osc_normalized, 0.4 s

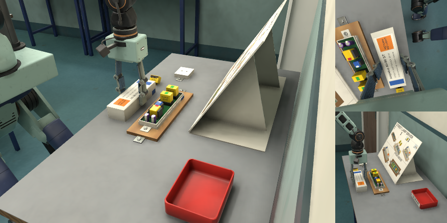R 417 167 832, 0 0 -100, -99 -11 0, 56. Camera 906 -416 1258, -45 71 -54, 86 52 -3

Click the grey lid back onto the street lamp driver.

[0.009, 0.001, 0.245, 0.000, 0.000, 0.000, 0.39]
